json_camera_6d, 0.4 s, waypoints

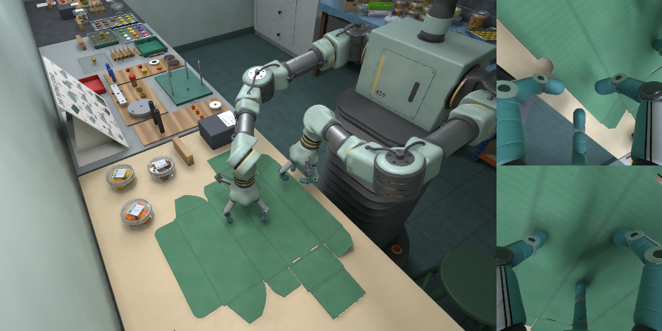R -8 148 957, 2 70 72, 85 -39 36, 101, tips 0 -56 147, 51 28 146, -52 32 146. L 150 39 1000, -22 70 69, -85 21 -48, 45, tips 0 31 133, 27 -14 132, -27 -15 133. Base. Camera 805, -2 -70 -72
{"right": {"position": [-0.008, 0.148, 0.957], "rotation": [-0.529, -0.600, 0.601, 0.849, -0.392, 0.356], "gripper": 0.101, "thumb": [0.000, -0.056, 0.147], "index": [0.051, 0.028, 0.146], "middle": [-0.052, 0.032, 0.146]}, "left": {"position": [0.150, 0.039, 1.000], "rotation": [0.475, 0.688, -0.548, -0.853, 0.207, -0.479], "gripper": 0.045, "thumb": [0.000, 0.031, 0.133], "index": [0.027, -0.014, 0.132], "middle": [-0.027, -0.015, 0.133]}, "base": [0.000, 0.000, 0.000]}

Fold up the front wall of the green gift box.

{"right": {"position": [-0.005, 0.159, 0.973], "rotation": [-0.527, -0.601, 0.601, 0.849, -0.400, 0.344], "gripper": 0.100, "thumb": [0.000, -0.057, 0.147], "index": [0.048, 0.028, 0.147], "middle": [-0.051, 0.029, 0.147]}, "left": {"position": [0.165, 0.037, 1.009], "rotation": [0.526, 0.630, -0.572, -0.832, 0.239, -0.502], "gripper": 0.045, "thumb": [0.000, 0.031, 0.133], "index": [0.027, -0.015, 0.133], "middle": [-0.027, -0.015, 0.133]}, "base": [0.000, 0.000, 0.000]}
